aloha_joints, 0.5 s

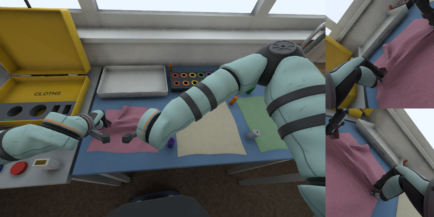R joints 109 39 -95 127 83 -107 155, 452 -17 13, 1 0 -100, 100 -5 1, 2, tips 13 24 104, 17 38 104, 4 40 105. L joints 60 63 -50 139 72 -111 113, 463 160 12, 0 0 -100, -100 5 0, 0, tips 6 -44 100, 18 -36 103, 3 -56 104. Torso joints 115. Base. Head -8 38. Camera 236 -12 442, 55 -11 -83, -13 -99 4
[1.044, 1.094, -0.867, 2.427, 1.255, -1.934, 1.978, 0.00, 0.006, -0.044, 0.100, 0.018, -0.036, 0.103, 0.003, -0.056, 0.104, 1.894, 0.673, -1.653, 2.213, 1.448, -1.873, 2.713, 0.02, 0.013, 0.024, 0.104, 0.017, 0.038, 0.104, 0.004, 0.040, 0.105, 0.115, 0.000, 0.000, 0.000, -0.141, 0.663]

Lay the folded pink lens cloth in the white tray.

[1.057, 1.099, -0.860, 2.431, 1.278, -1.942, 1.984, 0.00, 0.017, -0.066, 0.086, 0.014, -0.016, 0.090, 0.004, -0.047, 0.101, 1.907, 0.681, -1.645, 2.217, 1.464, -1.873, 2.707, 0.00, 0.013, 0.034, 0.103, 0.017, 0.034, 0.102, 0.004, 0.037, 0.104, 0.115, 0.000, 0.000, 0.000, -0.143, 0.664]
